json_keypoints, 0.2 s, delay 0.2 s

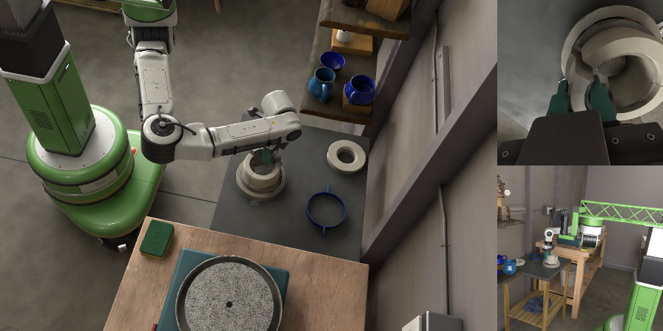R 718 -144 81, 0 0 -100, -38 -93 0, 27. Base. Camera 753 -964 1266, -7 54 -84, 98 20 5
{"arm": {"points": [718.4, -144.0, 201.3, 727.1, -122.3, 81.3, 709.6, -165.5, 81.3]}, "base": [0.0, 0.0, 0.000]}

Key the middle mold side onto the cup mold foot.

{"arm": {"points": [718.6, -147.3, 199.9, 725.3, -130.7, 79.9, 711.7, -163.5, 79.9]}, "base": [0.2, 0.1, 0.000]}
